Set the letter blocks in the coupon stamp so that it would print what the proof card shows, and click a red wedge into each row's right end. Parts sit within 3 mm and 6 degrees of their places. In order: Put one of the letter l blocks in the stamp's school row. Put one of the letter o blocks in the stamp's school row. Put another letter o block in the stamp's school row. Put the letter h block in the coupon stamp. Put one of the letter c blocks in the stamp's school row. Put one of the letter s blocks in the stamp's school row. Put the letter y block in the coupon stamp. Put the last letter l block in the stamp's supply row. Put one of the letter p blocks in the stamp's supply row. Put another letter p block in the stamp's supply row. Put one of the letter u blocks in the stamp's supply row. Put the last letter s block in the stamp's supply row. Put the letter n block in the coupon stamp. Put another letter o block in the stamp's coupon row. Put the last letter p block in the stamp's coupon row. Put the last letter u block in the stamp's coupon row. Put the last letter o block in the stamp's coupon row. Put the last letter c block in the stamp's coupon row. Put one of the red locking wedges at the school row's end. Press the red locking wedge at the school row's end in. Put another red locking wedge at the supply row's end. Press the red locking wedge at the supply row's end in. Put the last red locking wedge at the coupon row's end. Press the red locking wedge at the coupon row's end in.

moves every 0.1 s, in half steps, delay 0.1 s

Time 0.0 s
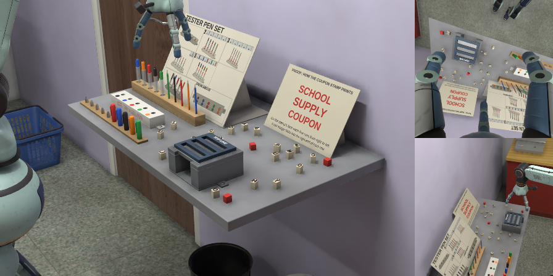C525 R469624662500600500465500594142t500418647i571541647m429541647e385556643

hold
B500499500
B502496502
B504492503
B505489505
B507485506
B509481508
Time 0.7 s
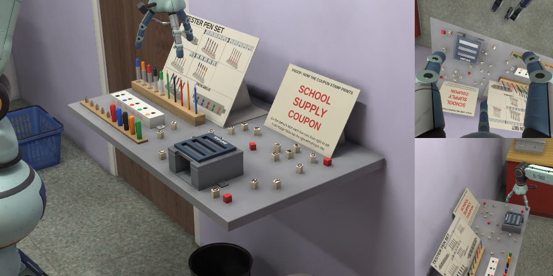C525 R472624660500600500464500593142t500418647i571541647m429541647e388556639

B510478509
B511475510
B512472511
B514469512
B515468513
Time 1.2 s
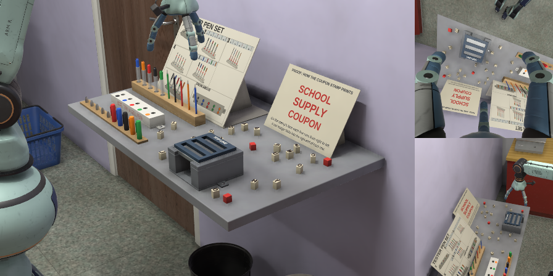C525 R481624654501600500460500592142t500418647i571541647m429541647e399556629

B517466514
B517465515
B517463515
B517462515
B518461516
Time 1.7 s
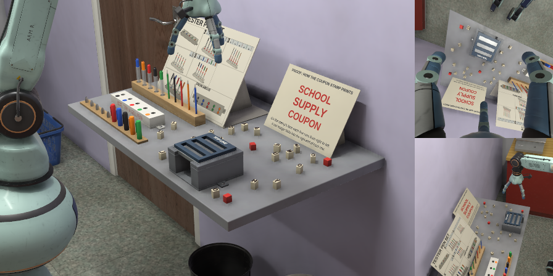C525 R495624646500600500455500589142t500418647i571541647m429541647e415556617

B518461516
B518462515
B517464515
B516465515
B516465514
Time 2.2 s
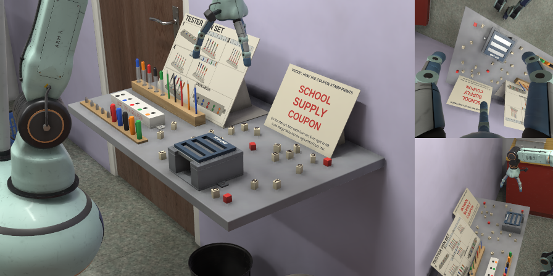C525 R511624638500600500450500587142t500418647i571541647m429541647e432556604

B515467513
B514469513
B513472512
B512474510
B511477509
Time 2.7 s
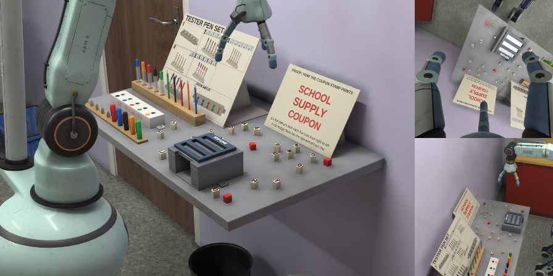C525 R524624633500600500446500584142t500418647i571541647m429541647e447556595

B509481508
B507485506
B505488505
B504491504
hold
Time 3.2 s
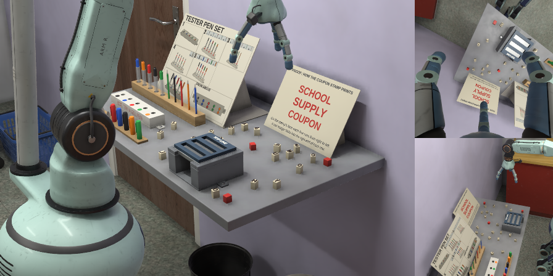C525 R531624630500600500444500583142t500418647i571541647m429541647e454556591

hold
hold
hold
hold
hold
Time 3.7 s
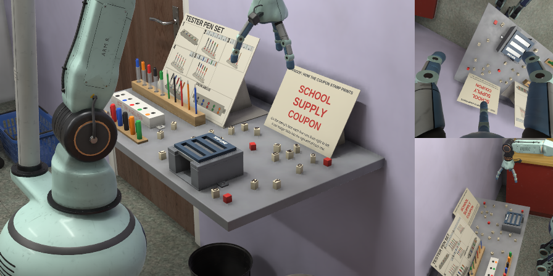C525 R532624630500600500444500583142t500418647i571541647m429541647e454556591

hold
hold
R491504514t500511500i491495500m509495500
R481510530500502500500t500512500i490494500m510494500
R469516546t500511500i491495500m509495500
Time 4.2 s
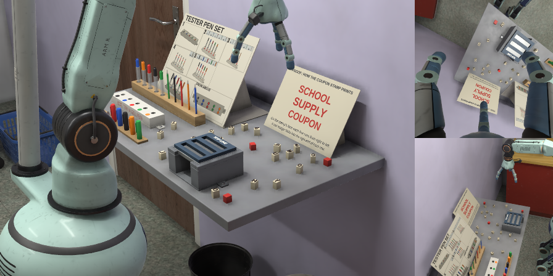C525 R531625632500600500444500583135t500424647i566538647m434538647e454556592

R463518557500504500500t500507499i491495499m509495499
R460520563500504500500t500506500i491495500m509495500
R458522564500504500500t500505500i491495500m509495500
R457522566501506501500t500506500i490494500m510494500
R460520563501506501500t500507500i490494500m510494500
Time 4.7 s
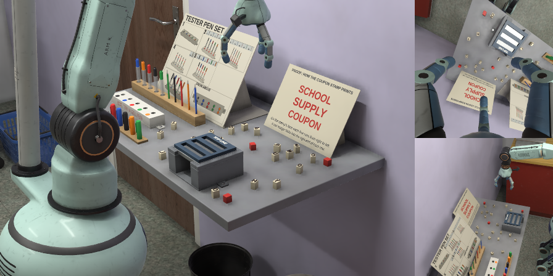C525 R520630648501600499447501585106t500436647i552530647m448530647e452556596

R461520564501506501500t500508500i490494500m510494500
R461522564501506501500t500508500i490494500m510494500
R460522563500506500500t500508500i490494500m510494500
R458522564500506500500t500508500i490494500m511494500
R458522564503504500500t500508500i489494500m511494500
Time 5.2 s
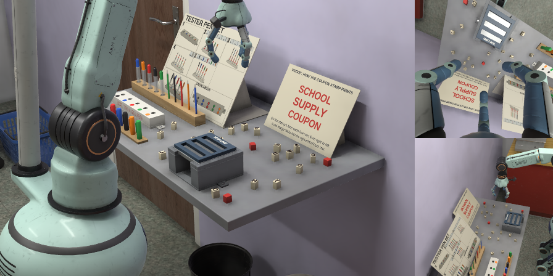C525 R510636666500600499452501588075t500448647i537521647m463521647e453558603

R460520563503504500500t500511500i489494500m511494500
R463520557501504501500t500512500i489494500m511494500
R469518552t500512500i490494500m510494500
R477514540500502500500t500513500i495497500m505497500
R483508526t500513500i496498500m503498500
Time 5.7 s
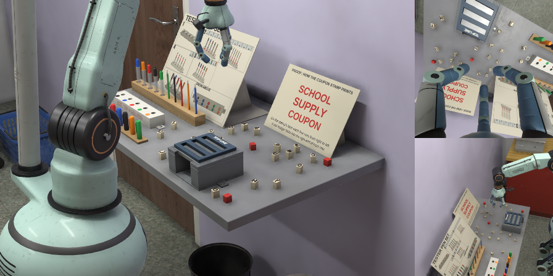C525 R500641682500600500455500589040t500465647i522512647m479512647e454561611

R491504514t500504500i497498499m503498499
Rt500506497i489494495m511494495
Rt500504500i499500500m501500500
Rt500508498i494496497m506496497
R499504499500502500500t500511496i489494494m511494494
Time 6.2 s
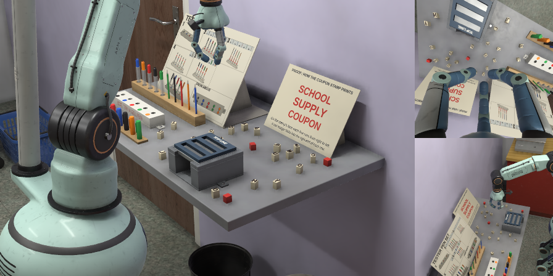C525 R498642684500600500455500589023t500477646i515509645m485509645e454562612

R483520496501514499500t500500501i504502502m496502502
R465542491501532499500i508504503m492504503
R444568483503560497500
R430586476503586497500
R432586475502596496500
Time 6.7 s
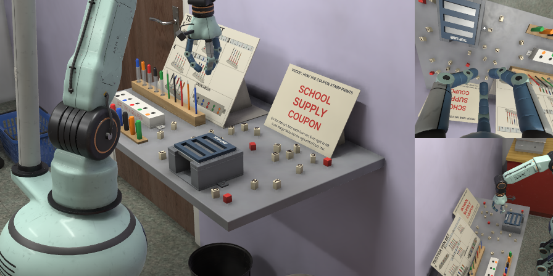C525 R489653682502600501487499599026t500478647i518510646m482510646e450560609

R435584475503602495500
R439580477503602495500
R442578477500602494500
R442582477499602496500
R443588479499600496500
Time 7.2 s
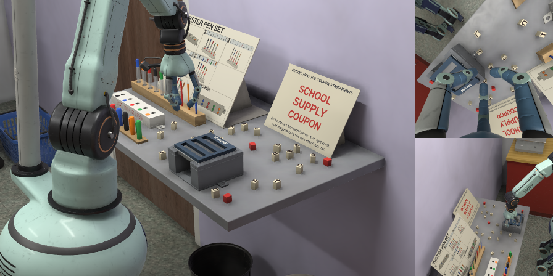C525 R472676675507600498573496568028t500478647i519511646m481511646e447560613

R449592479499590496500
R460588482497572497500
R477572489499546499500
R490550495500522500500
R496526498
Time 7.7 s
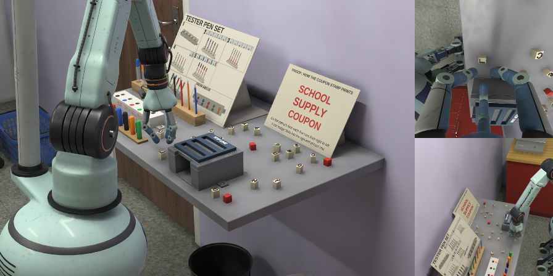C525 R462698671507599491599494510028t500478647i519511646m481511646e448568626

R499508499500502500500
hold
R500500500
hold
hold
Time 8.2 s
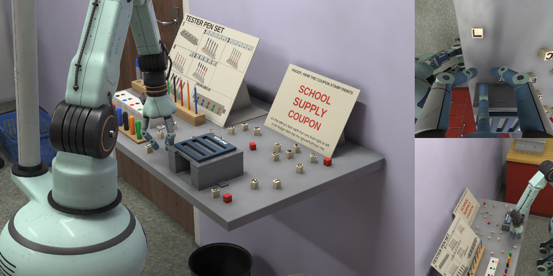C525 R461701671506599491600494508028t500478647i519511646m481511646e448568626

hold
R491488508504502502500
R479478522507502505500
R460484539510502508500
R448498550514502509500
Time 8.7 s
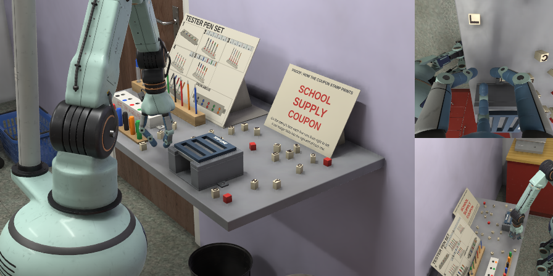C525 R458698674504600494600496507028t500478647i519511646m481511646e446567625

R461512538510502508500
R485520516
R497516503501500501500
R500506500
hold
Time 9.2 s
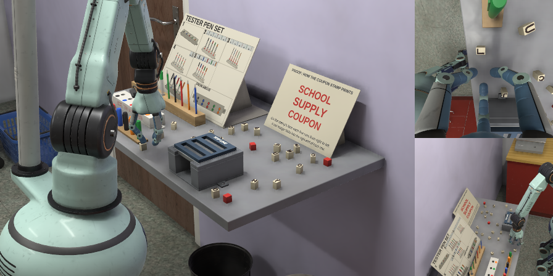C525 R451701681500600500600500506028t500478647i519511646m481511646e446569629

hold
R496488504
R489478512
R475486526
R465500536500502500500
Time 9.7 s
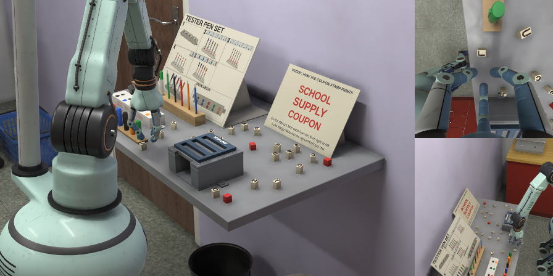C525 R449698684500600500600500506028t500478647i519511646m481511646e444568628

R475512526
R491518508
R500512500
R501504499
hold
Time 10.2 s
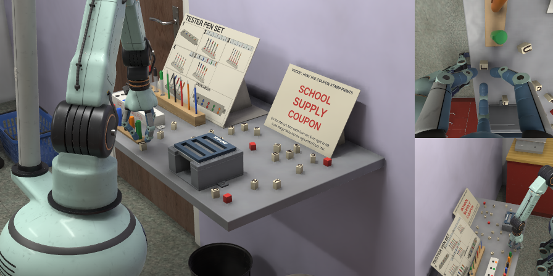C525 R446701687500600500600500505028t500478647i519511646m481511646e443571632

hold
R500516500500498500500
R500530500
R500532500500498500500
R500526500
R500516500
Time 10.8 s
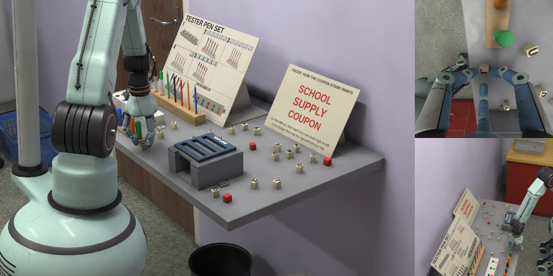C525 R446706687500600500600500506028t500478647i519511646m481511646e443574636

hold
hold
Rt500506500i496498501m504498501
hold
Rt500506500i496498500m504498500
Rt500502499m502499499
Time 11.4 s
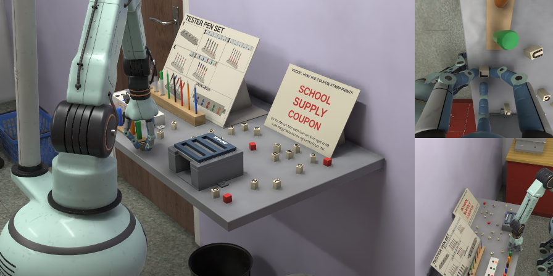C525 R446707687500600500600500506021t500483647i517510647m484509647e444574636

Rt500506497i492495496m507496496
Rt500510495i486491492m512493493
R501496499t500512494i484489490m514492492
R504478496
R512456492501500499500t500512494i488486492m506497497
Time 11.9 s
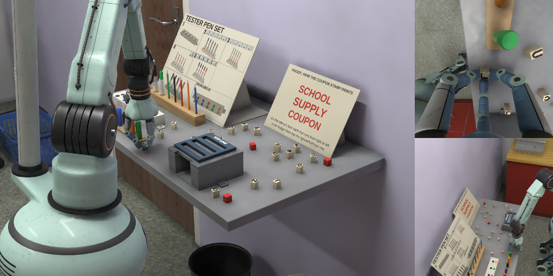C525 R446707687500600500600500506009t500485646i512511645m495503641e444573635

R539442478503500497500i489486492m505498498
R567438464503498497500t500509497i494488496m500501501
R582440453504498496500t500508496i494488495
R586446449506498495500t500510495i492487494m502499499
R588452445506498495500t500511495i490486493m503498498
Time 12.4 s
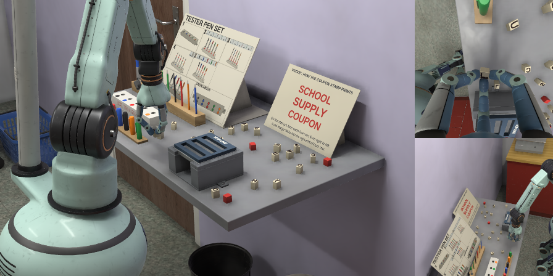C525 R461691678503600504600497507010t500485646i514510646m495503642e447563617

R588454445504500496500i489486492m504498497
R588458445504500496500t500511495i490485492
R589464447505498493500
R586478452503498495500i491486493m502499499
R574496460502500496500
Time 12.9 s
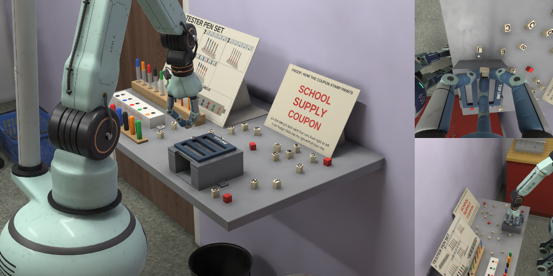C525 R485680663507599510599493508009t500485646i514509646m496503641e450557603

R545516478
R516528497
R501522501
R499508501501500499500
Rt500510495i492485493m501500499
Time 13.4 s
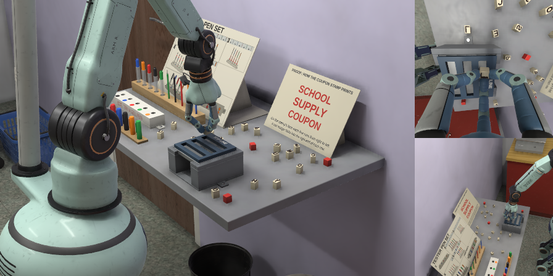C525 R493684659508599510599491508009t500485646i514509646m495503641e453559604

hold
hold
Rt500512494i490485492m502499499
R499504501501500501500t500513494i488485491
R497510503503500503500m502498499
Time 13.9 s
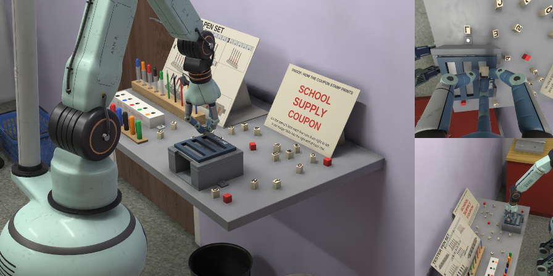C525 R493684659508599511599491508009t500484646i515508646m496503641e453559604

R497512503504498502500
R497510503504498502500t500512494m501499499
R499510501
R497508500i489486492
R496506498
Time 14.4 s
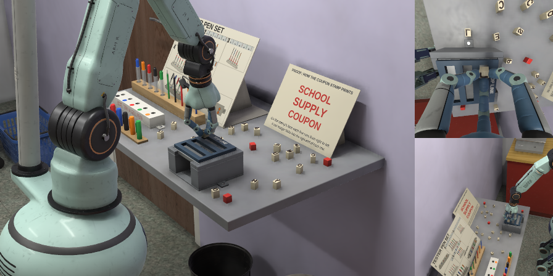C525 R492687660506599513599493509009t500484646i515508646m496502641e454560605

R497504500499500501500
R499506501497500505500
R498510504494500508500t500513493i488484491
R500510506494500508500
R501508504495500507500
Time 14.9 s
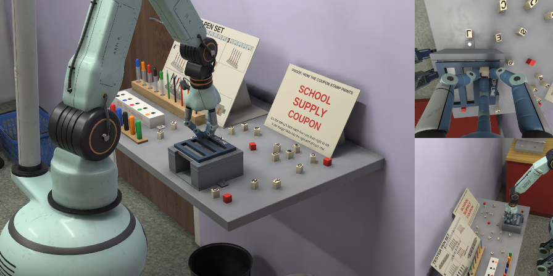C525 R492688660502599511600497509009t500485646i515509646m496503641e456561608

hold
hold
R499502501500500500500t500510496i489489493m501499500
Rt500504499i496495498m500499500
Rt500499500i501500500m499500500
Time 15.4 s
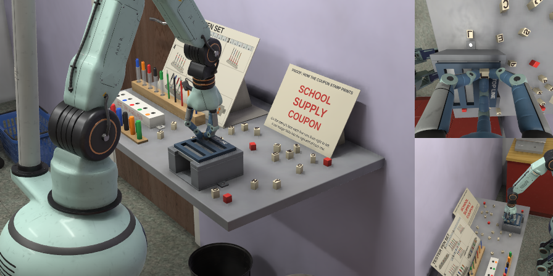C525 R492689661500600509600499509009t500485646i515510646m496503641e457562609

Rt500496500i503500500m498501500
Rt500495500i504501500m496502500
hold
hold
Rt500497501i500500499
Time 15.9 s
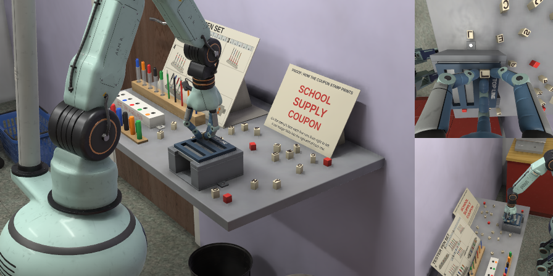C525 R491689661500600509600499509017t500482645i519511647m492505641e457562609

R501498499t500496501
R506482497
R516466497500498500500m499501500
R552470489497494500500m494503503
R589484479497488500500m492504504
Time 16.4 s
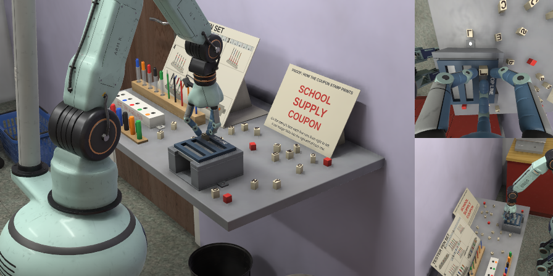C525 R494684660500600509599499510020t500478646i518511646m491505641e457561606

R612496475497484500500m492504504
R615500472494482500500i501500501m494503503
R612500472494480500500m496502502
R612500472496478498500
R615504472496478496500
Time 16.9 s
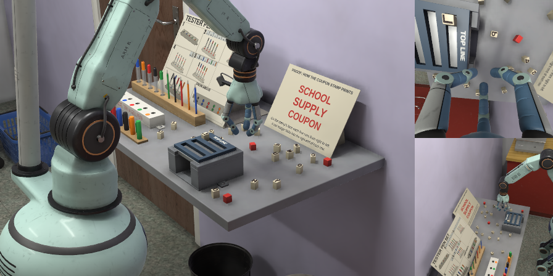C525 R524683652498600505596501526028t500478646i519511647m482510646e472568608

R613506474495478497500m499501500
R612514475495478497500
R606524475497480497500
R577546482497484497500
R540566491497488497500
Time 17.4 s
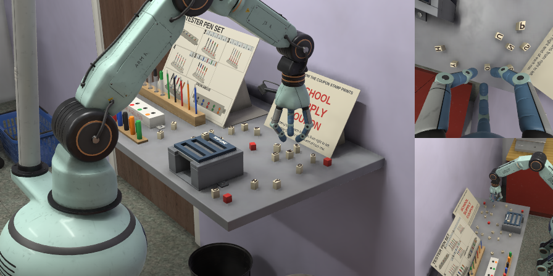C525 R554687645498600502589501545029t500478646i520511647m481511646e489583609

R514564498
R503550500500498497500
R500526500
hold
hold
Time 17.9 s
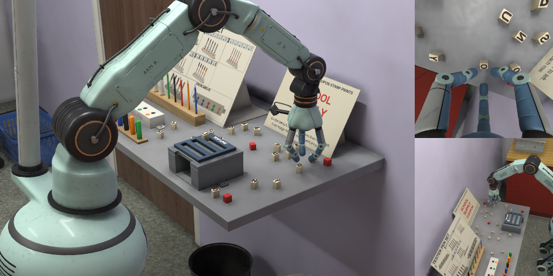C525 R557700644500600500587500549029t500478646i520511647m481511646e493588611

hold
R500516500500496500500
R501532501500494500500
R501534501
R500526500
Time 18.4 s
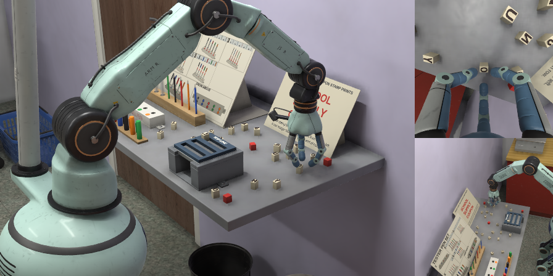C525 R557705644500600500586500551029t500478646i520511647m481511646e495591612

R499516499
hold
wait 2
Rt500504500i495497500m504498500
hold
Rt500504500
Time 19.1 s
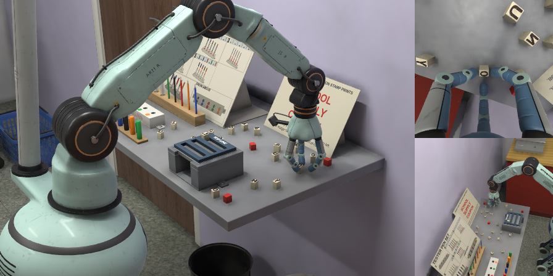C525 R557707644500600500586500551025t500480646i518510647m482510646e496592612

Rt500504500i496498499m504498500
Rt500502499i496497498m503498499
Rt500507496i490493494m508495495
Rt500511494i484490491m513492492
Rt500512494i485489491m512493493
